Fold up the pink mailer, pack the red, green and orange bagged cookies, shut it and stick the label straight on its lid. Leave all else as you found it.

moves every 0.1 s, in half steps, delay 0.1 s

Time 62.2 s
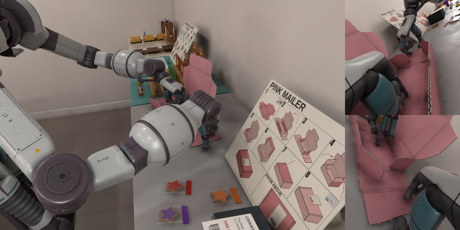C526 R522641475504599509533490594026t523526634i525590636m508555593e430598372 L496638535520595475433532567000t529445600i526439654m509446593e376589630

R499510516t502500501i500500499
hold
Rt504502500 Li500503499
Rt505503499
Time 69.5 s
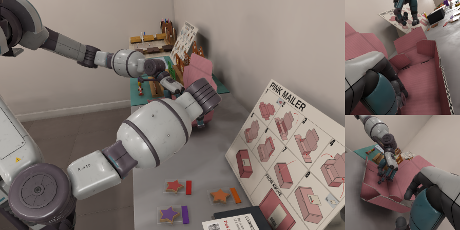C526 R514611472514590542497458591029t524524636i524593640m508555593e423597363 L496638536520595475433532567000t529446600i526440652m509446593e376588630

Rt500468509i499524506 Li499494502
Rt497480500 Li499496502
Ri500506499 Li499497501
Rt498496499 Li499498501
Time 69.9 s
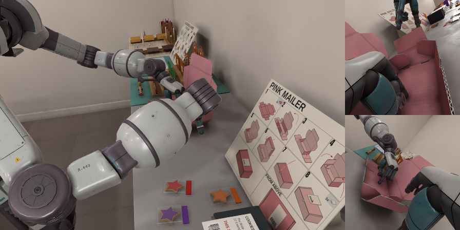C526 R514611472514590542497458591080t524490653i521626654m508555593e423597363 L496638535520595475433532567000t529446600i526442652m509446593e376588630

Rt499498500 Li500499501
hold
Li500501500
Li499498500
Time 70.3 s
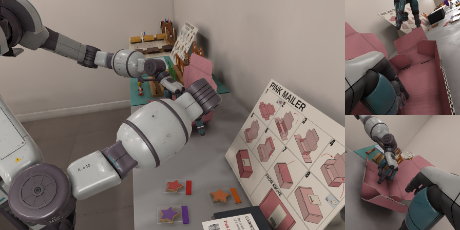C526 R514611472513590542497458591085t521486652i521628653m508555593e423597363 L497638535520595475433532567000t529446600i526444652m509446593e376588630

R506506498t500502501i500497501 Li499496501
R509506491500496502500t500506501i500494501
R513506483500494502500t500509501i500491501
R518508475498496500500t500510501i500490501 Li499498500
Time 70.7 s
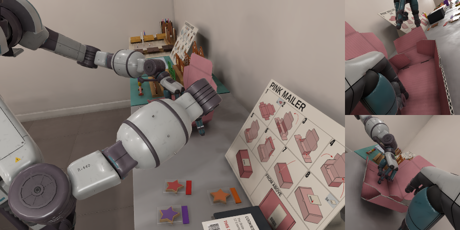C526 R514611472513590542496458591080t522489653i521625654m508555593e423597363 L496639536520595475433532567000t529447600i526443653m509446593e376588630

R518512471496500498500t500510500i500490500 Li499497500
R518512471494502496500t500510500i500490500
R518516475494502496500t500511500i500490500
R513520485496502496500t500511500i500490500
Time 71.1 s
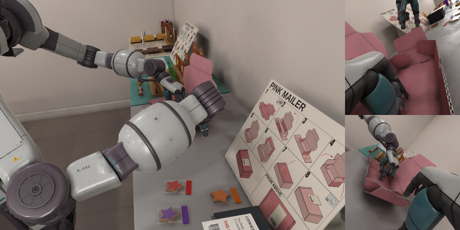C526 R517612466514590540494460591061t522502653i522611655m508555593e423596362 L496639536520595475433532567000t529448601i526443652m509446593e376588630

R508526495496502496500t500511500i500489500
R506528500t500511500i500489500 Li499496501
R506530506498502498500t499510500i500489500
R503530510t500510500i500495500 Lt500498500
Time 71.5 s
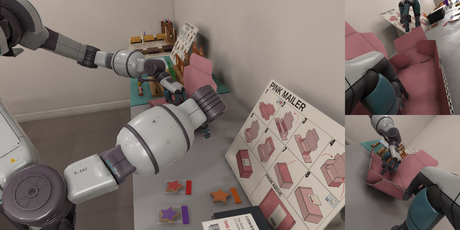C526 R518617464518591538494463593038t522517653i522597655m508555593e422597361 L496639536520595475433531567000t529448601i526443652m509446593e376588630

R501528514t500508500i500495500 Li499495501
R501522518t501503499i501493499m500500499
R499520522t500498500i500499500m500499500
R496512528t499500500i500499500 Li499494502
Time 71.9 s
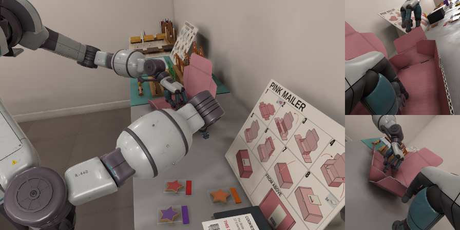C526 R517621467519591538494463593026t522525653i522589654m508555593e421599363 L496639536520595475433531567000t529448601i526443653m509446593e376588630

R494506536t500504500i500496500m500500499
R491498544t499500500i499500500m500501500 Li499492502
R489496549t500501500i500501500
R487492551m500500501e511502513
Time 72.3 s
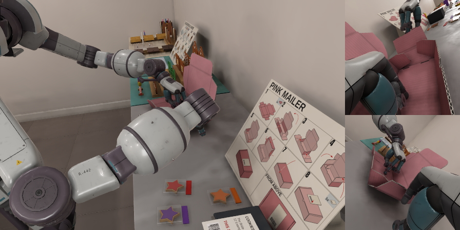C526 R515621474518591537495463593024t521526653i522587655m509554592e422600365 L496639536520595475433531567000t529447600i526443653m509446593e376588630

R486490553t500501500i500502500e511502513 Li498491502
R489488551e513504517
R489488551e511504519 Li498490503
R487490551
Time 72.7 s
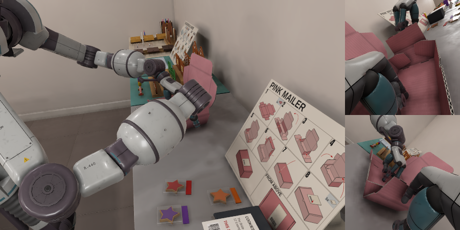C526 R511618485519591537495463593026t521525653i522590655m509554593e424601369 L496639536520595475433531567000t529447600i526443653m509446593e376588630

R486492553 Li498490503
R486500557
R486506559 Li498489503
R486514557i499502500 Lt501499499i498490503
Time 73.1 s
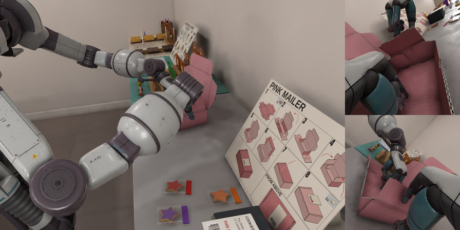C526 R507616496518591537495463593025t521526653i522589655m509554593e427602374 L496638536520595475433532567000t529446601i526442653m509446593e376588630

R489520549 Li498489503
R496518528
R504514506500498500500 L502544494i498489503
R513522491496494500500i499503501 Li498489503
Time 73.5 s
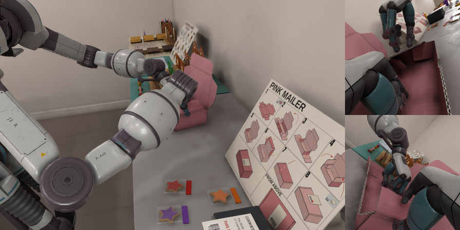C526 R503618506519591538494463593025t521526653i522589654m509554593e428605379 L496638536520595475433531567000t530446600i526442653m509446593e376588630

R517532483490490499500
R517540487484488499500 Li498489503
R516548497478488499500i500496500 Li498489503
R514554507472488498500i501492499 Li498489503
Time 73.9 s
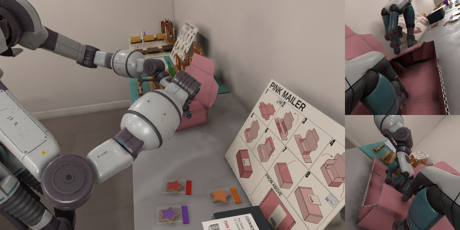C526 R504619503518592535488467593030t521526653i521598655m509554593e430603380 L496638536520595476433532567000t530446600i526441653m509446593e376588630

R511564511466488498500i501489499
R511576511460488497500i501487499 L505546492
R509584509458492497500i502485500 L505548492i498489503
R508588505464496500500i502484500
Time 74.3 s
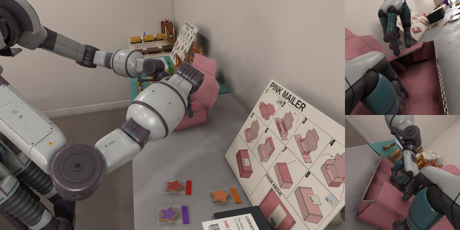C526 R505619504519595525478479595030t521526653i521598654m509554593e438597384 L496638536521595476433532567000t530446600i526440654m509446593e376588630

R516512501502500502500t500495500i501489501 L514512503500500502500
R516514499
hold
hold
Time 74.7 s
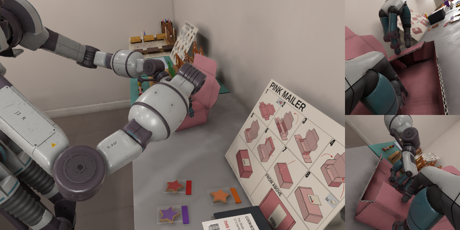C526 R506619505518594530478474594030t521523653i522592655m509554593e436601383 L496638536520595475433532567000t530446600i525437655m509446593e375589630

Ri500497500 Li499498500
Ri500498500 Li499500500
R500512494498504502500t500503500 L502514500i500502499
R497512488506514504500t500502500i500498500 L502524500i501506499
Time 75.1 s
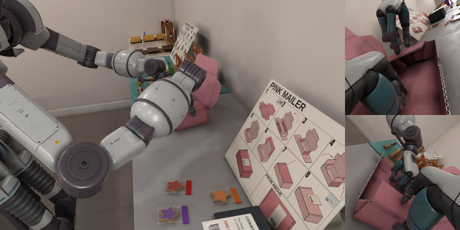C526 R507618505519595526478478595030t521521653i522590655m509554593e437599384 L497639536521595475433532567000t530446600i524432656m509446593e376588630

R493510484514520507500t501506500i501494499m500500498 L500530500
R493506484516522507500t501510499i502489498m500499496 L498532502
R499504480514520505500t500502500i500501500m500500501 Li501506498
R510500471m500500502
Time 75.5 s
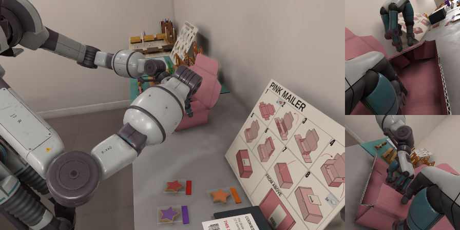C526 R505618503519593532490469595022t522527653i523586654m509554591e431602379 L497639536522594475433533567000t530446600i525433656m509446593e376589630

R514500471502502502500i499507501 Li501508498
Ri499504500 Li502511497
Ri499503500
Li501509497
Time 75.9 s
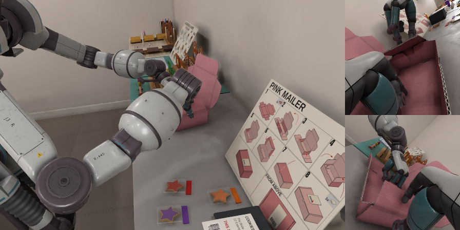C526 R507616498520592534495466594026t522526653i522591655m509554593e428602375 L498639536522594474433534567000t530446600i525434655m509446593e376589630

Ri500501500 L498530502
Li501509497
R504506500i500499500 Li502511496
R509506489 Li502512496
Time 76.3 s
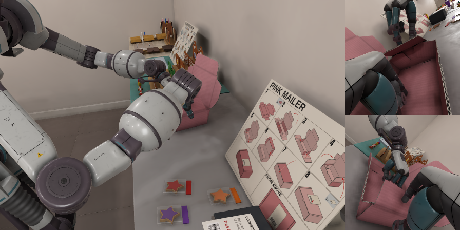C526 R507617498520592534495466594027t521526653i522592655m509554593e428602375 L498639536522594474433534567000t530446600i525434655m509446593e376589630

R518504465 Li502513496
R521504457i500499500 Li502514495
R514504475500498502500i500498500 Li502512496
Li502513495
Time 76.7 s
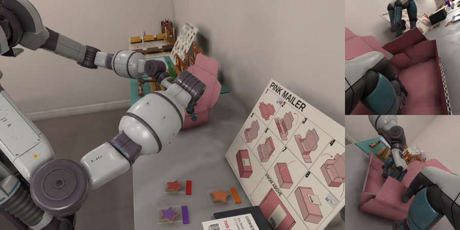C526 R510617491519592534495466594026t521526653i522591655m509554593e427601372 L498639536522594474433534566000t530446600i525437654m509446593e376589629

Li502512495
Li502513495
Li502512496
R502504502 Li502514495
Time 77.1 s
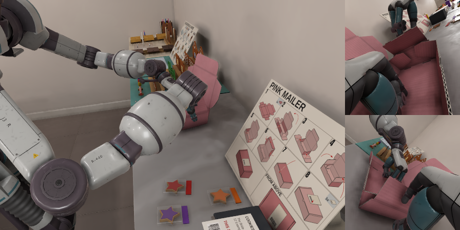C526 R510617491519592534494466594025t521526653i522589655m509554593e427601372 L498639536522594474433534566000t530446600i525435655m509446593e376589629

R500502504
Li503517493
hold
Ri500501500
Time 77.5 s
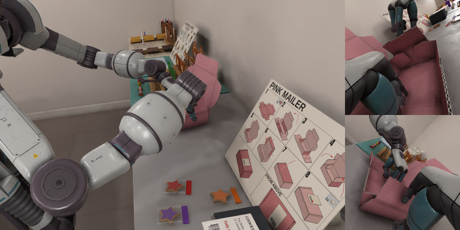C526 R509616492519592534494466594025t521526653i522589655m509554593e427601372 L498639536522594474433534566000t530446600i525436655m509446593e376589629

Li504520492
R502504500500502500500 Li504521491
R509500481498514502500
R519496461496526506500 Li503518493
R531490460493532510500e494478472 Li503518492
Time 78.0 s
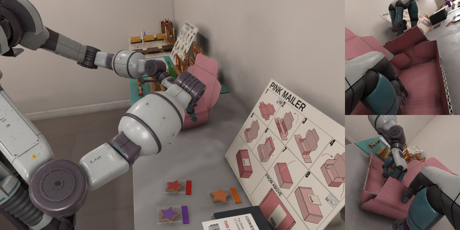C526 R510617490520592533499467594026t521526653i522590655m509554593e426601371 L498639536522594474433534566000t530446600i525437655m509446593e376589629

R540488471493534512500e507476486 Li504519492
R551484489493534514500 Li504521491
R558488502495532518500 Li504519491
R569486517497530518500
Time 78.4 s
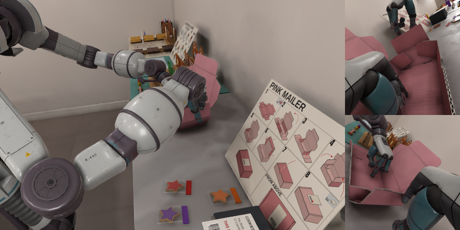C526 R518613483519595524524472593026t521526653i522590655m509554593e428596368 L498638536522594474433534566000t530446600i526440654m509446593e376589629

R578488527497530520500
R584492538499530522500 Li504519491
R583494548499528522500
R542500567499516514500 Li503518492
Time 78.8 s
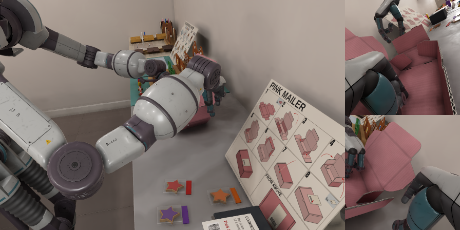C526 R535611488506598520551480584026t521526653i522590655m509554593e442592384 L498638536522594474433534566000t530446600i526441653m509446593e376589629

R493502580
R464498554498498498500 Li503517492
R459490511500494498500 Li502515493
R461490485500492498500
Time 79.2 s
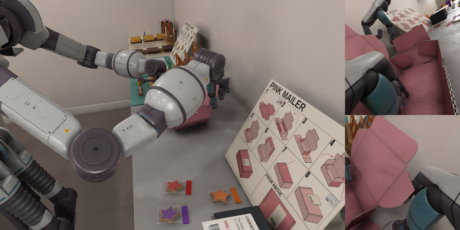C526 R534610500503598519555483582026t521526653i522590655m509554593e444593391 L498638536522594474433534566000t530446600i527440654m509446593e376589629

R461494481500492498500
R461496483498490498500
R461498487496490498500 Li503515493
R476498492
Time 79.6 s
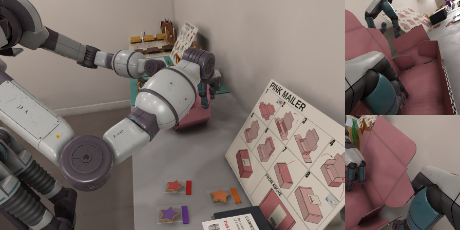C526 R525608496504598519549482585026t521526653i522590655m509554593e440594384 L498638536522594474433534566000t530446600i526441653m509446593e376589629

R496502500
R528506504500502502500i500499500
R556506506500506500500
R561504482
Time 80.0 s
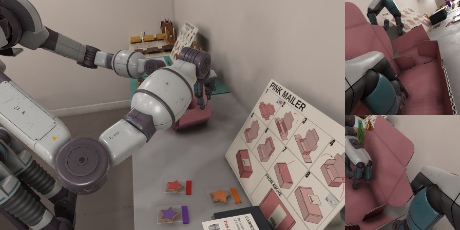C526 R524608495504598518548482586026t521526653i522590655m509554593e440594383 L498638536522594474433534566000t530446600i526441653m509446593e376589629

R543504453
R494514443502502494500
R439522454505502488500e433522421
R408530462505502484500e416528410
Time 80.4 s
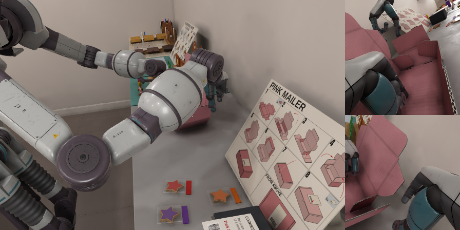C526 R531608487507598518550481585026t521526653i522590655m509554593e439593380 L498638536522594474433534566000t530446600i526441653m509446593e376588629

R404528466505502484500
R406536470505502488500
R408536472505502488500 Li503515493
R408538474503502490500
